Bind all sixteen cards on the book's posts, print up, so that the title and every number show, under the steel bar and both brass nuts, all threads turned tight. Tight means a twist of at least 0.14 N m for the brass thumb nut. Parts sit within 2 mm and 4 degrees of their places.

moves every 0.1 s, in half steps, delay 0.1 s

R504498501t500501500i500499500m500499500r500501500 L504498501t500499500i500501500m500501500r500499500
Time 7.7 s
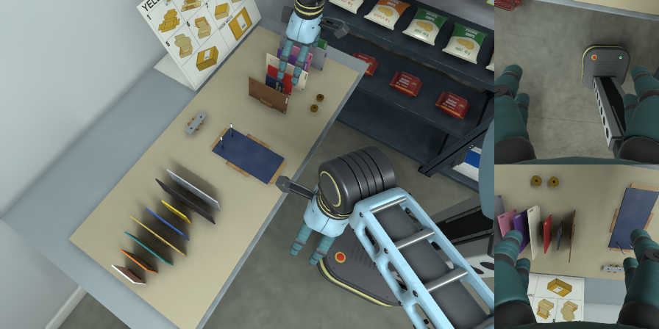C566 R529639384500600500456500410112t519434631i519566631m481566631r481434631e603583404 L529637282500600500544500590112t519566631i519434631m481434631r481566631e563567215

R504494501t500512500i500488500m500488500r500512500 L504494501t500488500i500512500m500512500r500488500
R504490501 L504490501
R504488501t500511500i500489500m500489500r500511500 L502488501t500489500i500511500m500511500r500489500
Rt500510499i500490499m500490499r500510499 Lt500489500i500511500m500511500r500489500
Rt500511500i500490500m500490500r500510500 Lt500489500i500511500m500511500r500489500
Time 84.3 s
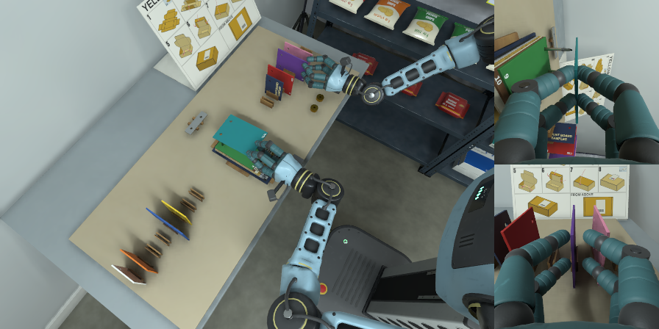C566 R546687419417508555555500583013t519486631i519515631m481515631r481485631e648631390 L502678340422510562492401506000t519506630i519493631m481494630r481506630e520648237

R501498498
hold
R499498496 L499500496t500477485i500536471
L497500495
hold
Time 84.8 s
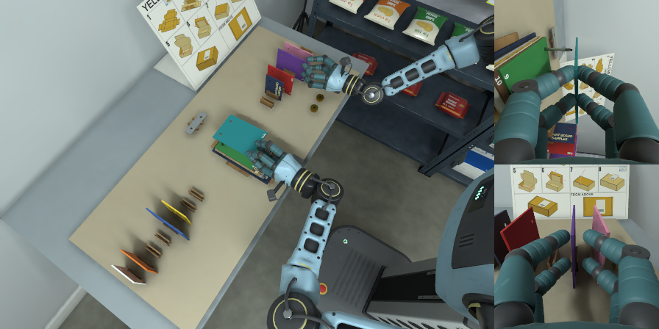C566 R546687419417508555555500583013t519486631i519515631m481515631r481485631e648631390 L502678340423511562492401507000t519506630i519493630m481494630r481506630e520648237

R499498496
hold
L501498496
hold
hold
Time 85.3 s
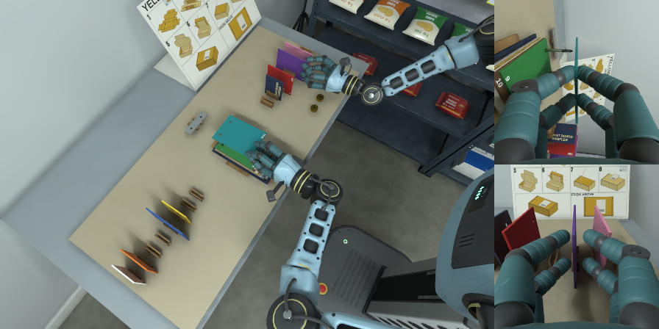C566 R545687419417508555555501583013t519486631i519515631m481515631r481485631e648631390 L502678340423511562492401507000t519506630i519493630m481494630r481506630e520648237

hold
hold
hold
hold
hold
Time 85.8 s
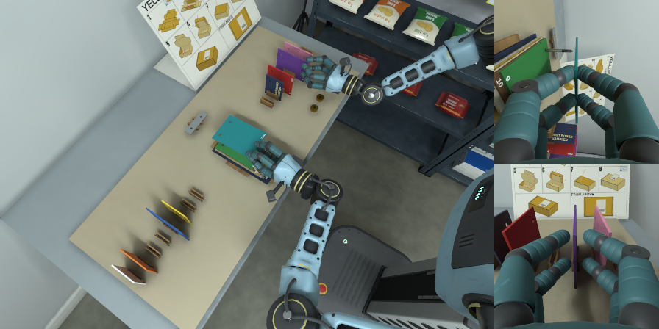C566 R545687419417508555555501583013t519486631i519515631m481515631r481485631e648631390 L502678340423511562492401507000t519506630i519493630m481494630r481506630e520648237

hold
L501504498501500498500
L500510500499502496500
L500518500497502495500
L501520498496502493500e500498506
L501526498494500492500
L501532498493500488500
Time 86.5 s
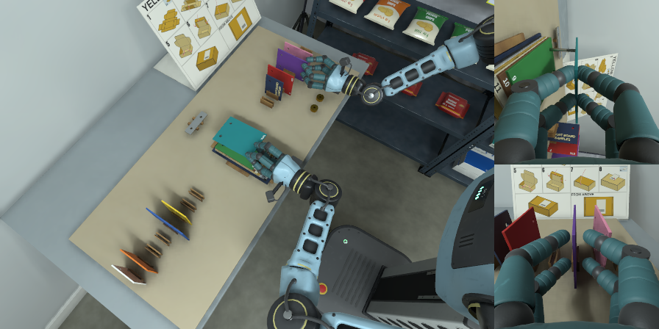C566 R545687419417508555555500583013t519486631i519515631m481515631r481485631e648631390 L502680340423513563489401508000t519506630i519493630m481494630r481506630e520649237

L501538498491500487500
L501538498490500486500
L499526498493500489500
L501514498
hold
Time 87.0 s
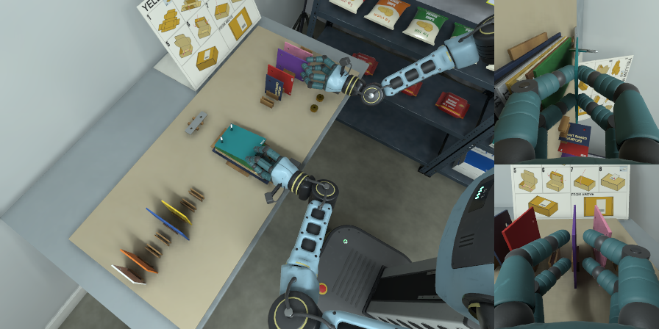C566 R545687419417509555555500583013t519486631i519515631m481515631r481485631e648631390 L502687341425522562482403513000t519506630i519493630m481494630r481506630e520649238

hold
hold
Lt500482490i500529480m500528481r500471481
Lt500494497i500511495m500511495r500489495
Lt500501500i500499500m500499500r500501500
Lt500503500i500497500m500497500r500503500
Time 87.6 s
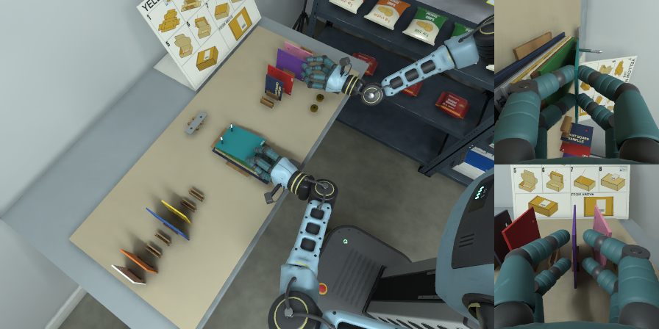C566 R545687419417508555555500583013t519486631i519515631m481515631r481485631e648631390 L502688341425524562480403514000t519507630i519492631m481493631r481507630e520649238

Lt500505500i500495500m500495500r500505500
Lt500506500i500495500m500495500r500506500
Li500495500m500495500
Li500497500m500497500
L499498498500498500500t500501501i500499500
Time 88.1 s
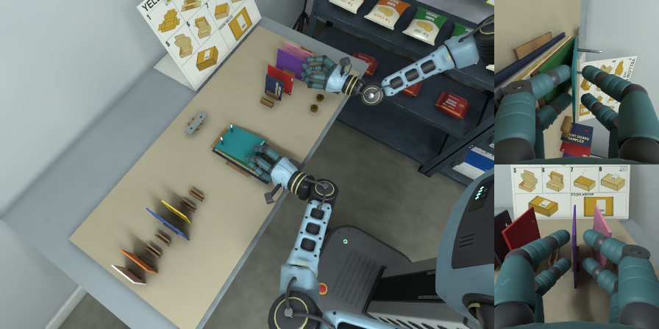C566 R545687419417508555555500583013t519486631i519515631m481515631r481485631e648631390 L502688341425524562480403514011t519514630i519486631m481486631r481514631e520649238

L498498499498492499500
L498498501496486501500
L502498499494480500500
L512500493496478501500
L521500487498476499500
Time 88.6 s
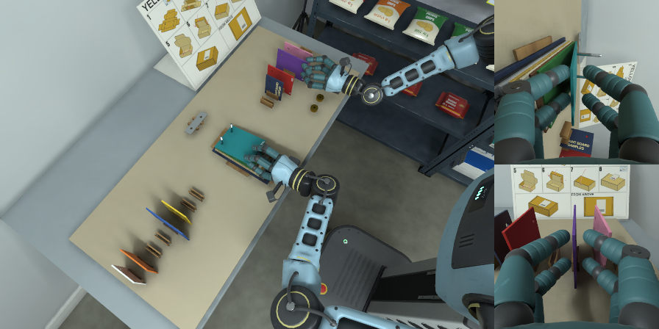C566 R545687419417509555555500583013t519486631i519515631m481515631r481485631e648631390 L501688341421525555479403514013t519514631i519485631m481485631r481514631e522650240

L526500483500476500500
L529498482500476500500
L528498477498478501500
L521492465491482503500
L509484450481486509500
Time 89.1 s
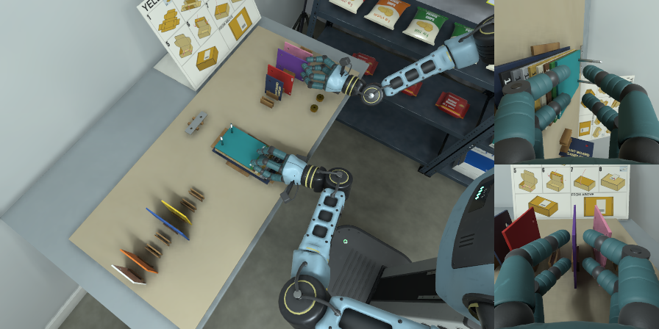C566 R545687419417508555555501583013t519486631i519515631m481515631r481485631e648631390 L506688337413526542477403512012t519514631i519486631m481485631r481514631e526653245

L489478428468496517500
L465476410452506527500e452462444
L441484398441514534500
L427492396435520541500
L417500397432522544500
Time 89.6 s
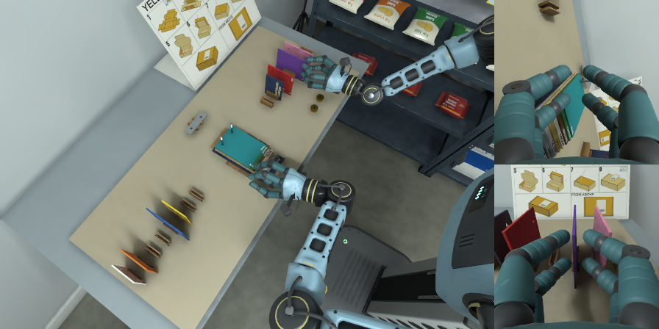C566 R545687419417508555555500583013t519486631i519515631m481515631r481485631e648631390 L502684323410523537492408537012t519514631i519486631m481485631r481514631e521650238

L414504398431524546500
L412504400431524548500
L414504400431524548500
L414504398431524548500e482434415
L414506398431524546500
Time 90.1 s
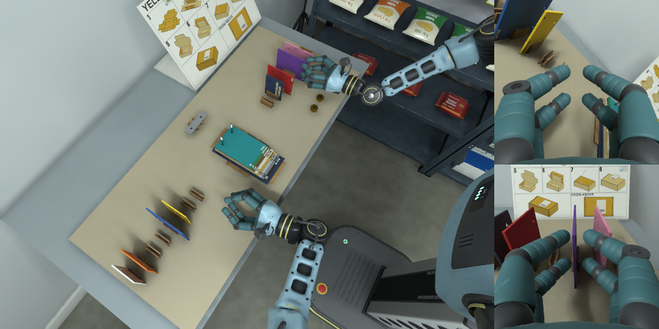C566 R545687419417508555555500583013t519486631i519515631m481515631r481485631e648631390 L483685302411512545530441575012t519514631i519486631m481485631r481514631e512635217

L414506398431524546500e500444410
L413506402432524544500e514464406
L415504417440522540500e519476418
L417504437448518534500e516482442
L424504468465512525500
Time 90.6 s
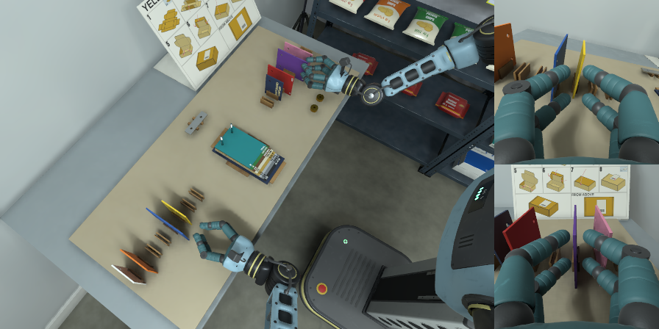C566 R545687419417508555555500583013t519486631i519515631m481515631r481485631e648631390 L468686286416509553551485584012t519514631i519486631m481485631r481514631e513628203

L436504497
L457504510
hold
L493500502498500499500
hold
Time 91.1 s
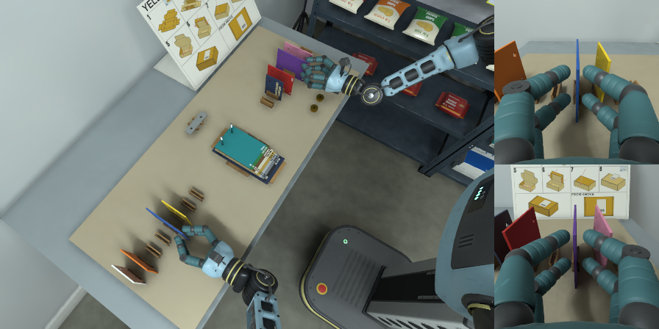C566 R545687419417509555555500583013t519486631i519515631m481515631r481485631e648631390 L458687285417508555556500583012t519514631i519486631m481485631r481514631e514628202

hold
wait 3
L502498501
L504500501
hold
hold
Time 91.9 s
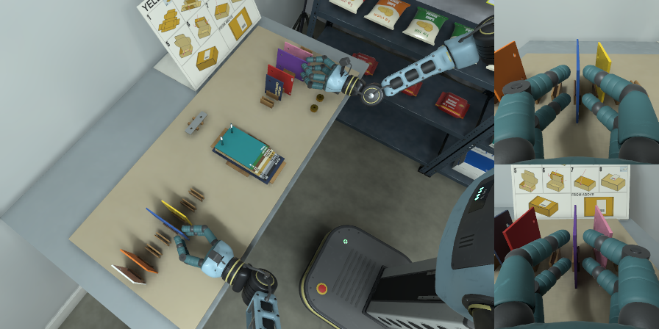C566 R545687419417508555555500583013t519486631i519515631m481515631r481485631e648631390 L458687285417509555556500583012t519514631i519486631m481485631r481514631e514627202

hold
Lt500494500i500505500m500505500r500496500
hold
L500498500r500496500
Lt500494500i500505500m500505500r500496500
Li500505500m500505500r500496500
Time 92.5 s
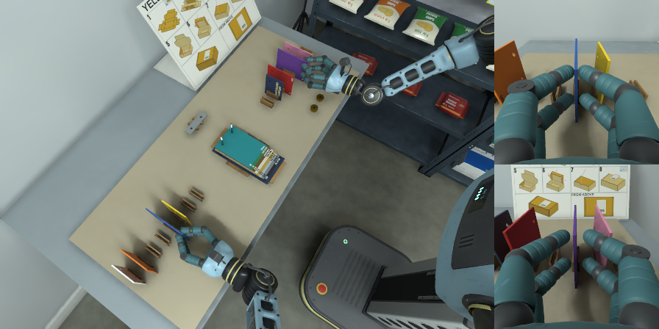C566 R545687419417508555555500583013t519486631i519515631m481515631r481485631e648631390 L458687285417509555556500583002t519509631i519490631m481490631r481511631e514628202

Lt500499499i500500501r500496500
Lt500500499i500500499m500499500r500496500
Lt500492496i500510495m500509495r500492496
Lt500481491i500526485m500524486r500478487
L502494499t500474484i500537474m500536473r500467475
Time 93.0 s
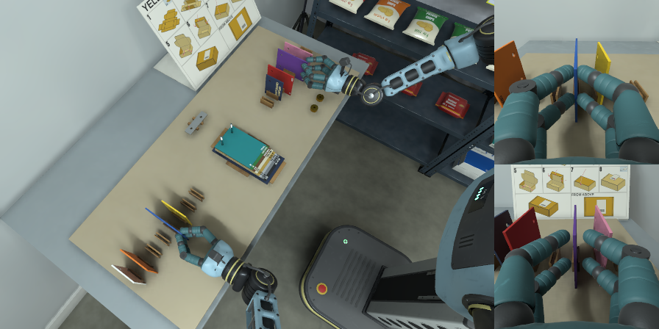C566 R545687419417508555555500583013t519486631i519515631m481515631r481485631e648631390 L458687285417509555556500583000t519506631i519491631m481492631r481507631e514628202

L502484499t500473483i500539470m500538471r500465473
L502462499t500474483
L502438499
L502408501
L503386503502500499500
